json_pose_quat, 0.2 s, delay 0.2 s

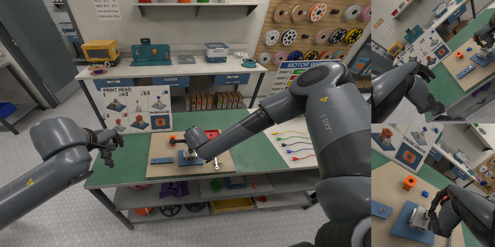R 575 -148 103, 1 1 -100, 95 -32 1, 0, tips 17 33 108, 25 54 110, 6 43 66, -13 41 58. L 482 157 263, 0 0 -100, -99 15 0, 69, tips 17 -4 124, 27 -89 125, 6 -90 125, -13 -40 66. Camera 132 -20 668, 73 -17 -66, -22 -98 0
{"right": {"position": [0.575, -0.148, 0.103], "rotation": [0.002, -0.813, -0.582, -0.009], "gripper": 0.000, "thumb": [0.017, 0.033, 0.108], "index": [0.025, 0.054, 0.110], "middle": [0.006, 0.043, 0.066], "ring": [-0.013, 0.041, 0.058]}, "left": {"position": [0.482, 0.157, 0.263], "rotation": [0.002, -0.651, 0.759, 0.000], "gripper": 0.069, "thumb": [0.017, -0.004, 0.124], "index": [0.027, -0.089, 0.125], "middle": [0.006, -0.090, 0.125], "ring": [-0.013, -0.040, 0.066]}}

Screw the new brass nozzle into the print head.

{"right": {"position": [0.568, -0.146, 0.100], "rotation": [0.002, -0.990, -0.139, -0.007], "thumb": [0.019, 0.043, 0.104], "index": [0.024, 0.045, 0.104], "middle": [0.006, 0.044, 0.064], "ring": [-0.013, 0.042, 0.058]}, "left": {"position": [0.482, 0.158, 0.263], "rotation": [0.001, -0.651, 0.759, 0.000], "index": [0.028, -0.089, 0.125]}}
